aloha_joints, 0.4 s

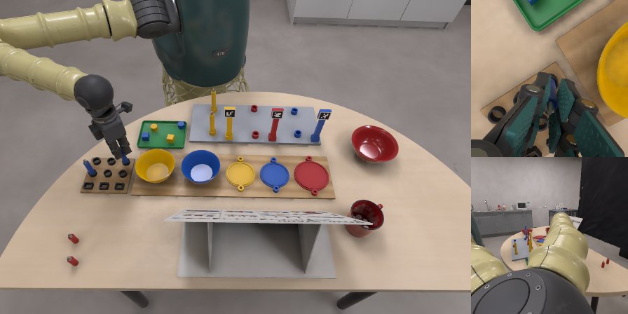R joints 145 84 43 129 -81 -93 -66, 511 -434 80, 0 0 -100, 95 33 0, 11. Torso joints 415. Camera 1148 -331 827, -53 24 -81, 36 93 4
[2.533, 1.463, 0.746, 2.256, -1.417, -1.621, -1.145, 0.10, 0.415]

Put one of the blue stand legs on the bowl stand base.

[2.547, 1.387, 0.815, 2.334, -1.312, -1.621, -1.013, 0.00, 0.415]
